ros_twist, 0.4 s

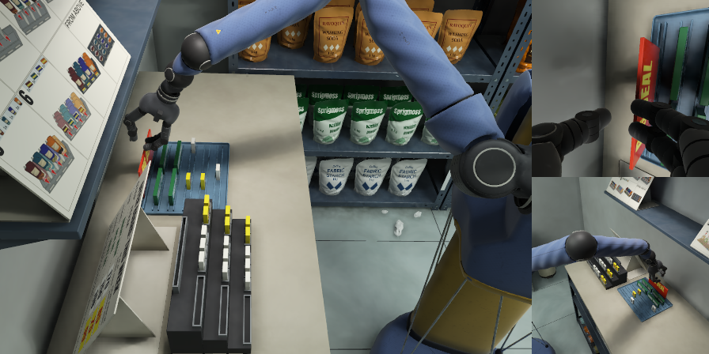R 65 -1153 160, 16 -47 -87, -30 82 -50, 22, tips 0 -23 176, 15 22 178, -15 21 178. Base. Camera 947 -506 1037, -69 -20 -70, -32 95 5

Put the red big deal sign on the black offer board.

twist: {linear: {x: -0.004, y: 0.013, z: -0.100}, angular: {x: 0.45, y: 0.15, z: 0.00}}
gripper: {position: 0.022}
thumb: {thumb_x: 0.000, thumb_y: 0.000, thumb_z: 0.000}
index: {index_x: 0.000, index_y: 0.000, index_z: 0.000}
middle: {middle_x: 0.000, middle_y: 0.000, middle_z: 0.000}
cmd_vel: {linear: {x: 0.000, y: 0.000}, angular: {z: 0.000}}
